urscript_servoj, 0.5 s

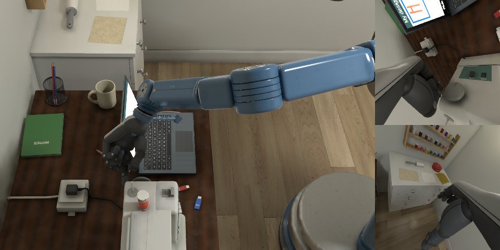R joints 64 0 -40 83 17 -104 41, 855 72 1192, 0 0 -100, 100 0 0, 136, tips 21 -15 175, 30 148 177, 6 149 178, -18 150 173, -40 147 146. L joints -50 110 12 88 58 -68 8, 511 899 989, -59 71 -39, -72 -23 66, 0, tips 30 -63 114, 25 -69 177, 9 -62 105, -14 -57 94, -32 -55 85. Torso joints 468. Camera -228 1458 2286, 44 -50 -75, -73 -69 3
servoj([1.1239, -0.0085, -0.6986, 1.4440, 0.3031, -1.8114, 0.7198]) # right
rq_move(0) # right
set_thumb([0.021, -0.015, 0.175]) # right
set_index([0.030, 0.148, 0.177]) # right
set_middle([0.006, 0.149, 0.178]) # right
set_ring([-0.018, 0.150, 0.173]) # right
set_little([-0.040, 0.147, 0.146]) # right
servoj([-0.8702, 1.9133, 0.2075, 1.5432, 1.0047, -1.1826, 0.1418]) # left
rq_move(255) # left
set_thumb([0.030, -0.063, 0.114]) # left
set_index([0.025, -0.069, 0.177]) # left
set_middle([0.009, -0.062, 0.105]) # left
set_ring([-0.014, -0.057, 0.094]) # left
set_little([-0.032, -0.055, 0.085]) # left
set_torso([0.468])

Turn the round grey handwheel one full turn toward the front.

servoj([1.1265, -0.0121, -0.7006, 1.4373, 0.3019, -1.8093, 0.7193]) # right
servoj([-0.5955, 1.7699, 0.0693, 1.7568, 0.8763, -1.3746, 0.1566]) # left
set_index([0.025, -0.068, 0.177]) # left
set_middle([0.009, -0.061, 0.106]) # left
set_torso([0.467])
